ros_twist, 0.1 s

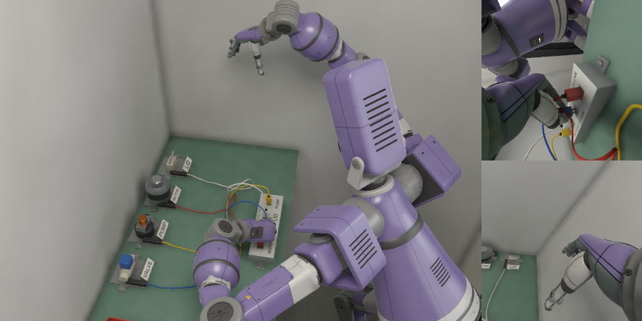R 607 -58 441, 12 -2 -99, 99 5 12, 96, tips 15 -12 123, 21 106 124, 4 106 125, -13 107 122. L 349 128 65, 47 -68 -57, 83 56 1, 5, tips 13 -32 124, 16 -59 126, 6 -45 63, -10 -43 55. Base. Camera -248 847 1208, 51 -52 -68, -72 -69 0

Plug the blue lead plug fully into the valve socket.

right_twist: {linear: {x: 0.000, y: 0.000, z: 0.000}, angular: {x: 0.00, y: 0.00, z: 0.00}}
right_gripper: {position: 0.096}
right_thumb: {thumb_x: 0.000, thumb_y: 0.000, thumb_z: 0.000}
right_index: {index_x: 0.000, index_y: 0.000, index_z: 0.000}
right_middle: {middle_x: 0.000, middle_y: 0.000, middle_z: 0.000}
right_ring: {ring_x: 0.000, ring_y: 0.000, ring_z: 0.000}
left_twist: {linear: {x: 0.016, y: 0.014, z: -0.020}, angular: {x: -0.13, y: 0.15, z: 0.09}}
left_gripper: {position: 0.000}
left_thumb: {thumb_x: 0.000, thumb_y: 0.000, thumb_z: 0.000}
left_index: {index_x: 0.000, index_y: 0.000, index_z: 0.000}
left_middle: {middle_x: 0.000, middle_y: 0.000, middle_z: 0.000}
left_ring: {ring_x: 0.000, ring_y: 0.000, ring_z: 0.000}
cmd_vel: {linear: {x: 0.000, y: 0.000}, angular: {z: 0.00}}
